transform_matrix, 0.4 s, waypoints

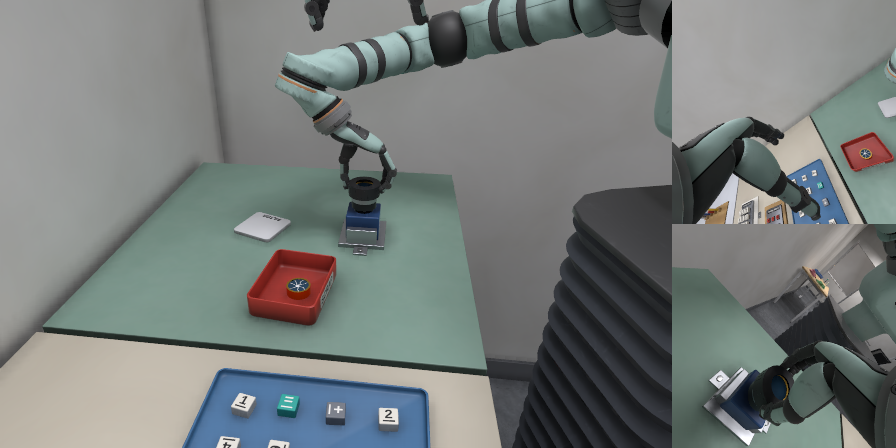R 411 -326 103, 0 1 -100, -96 26 0, 46, tips 12 10 104, 18 68 105, 3 68 105. L 463 -71 396, 0 0 -100, -100 0 0, 81, tips 13 10 103, 18 -89 104, 3 -90 105. Base. Camera 558 409 448, -11 -86 -49, -99 13 0
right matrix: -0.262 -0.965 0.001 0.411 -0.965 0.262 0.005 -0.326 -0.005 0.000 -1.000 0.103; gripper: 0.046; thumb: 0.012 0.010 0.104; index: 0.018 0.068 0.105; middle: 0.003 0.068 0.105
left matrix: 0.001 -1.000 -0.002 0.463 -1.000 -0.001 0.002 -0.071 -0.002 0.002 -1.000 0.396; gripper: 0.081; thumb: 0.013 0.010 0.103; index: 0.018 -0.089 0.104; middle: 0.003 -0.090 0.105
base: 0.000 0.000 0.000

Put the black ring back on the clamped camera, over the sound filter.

right matrix: -0.370 -0.929 0.001 0.411 -0.929 0.370 0.006 -0.325 -0.006 0.002 -1.000 0.102; gripper: 0.031; thumb: 0.015 0.042 0.096; index: 0.017 0.048 0.101; middle: 0.004 0.057 0.103
left matrix: 0.001 -1.000 -0.003 0.463 -1.000 -0.001 0.001 -0.071 -0.001 0.003 -1.000 0.397
